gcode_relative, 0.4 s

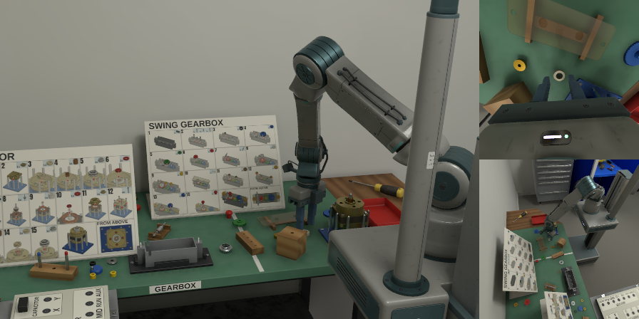R 488 159 38, 0 0 -100, 50 -86 0, 37. Base. Camera -1018 715 846, 91 -21 -36, -22 -97 2

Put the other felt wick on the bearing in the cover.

G91 G1 X-0.1 Y-0.8 Z-19.7
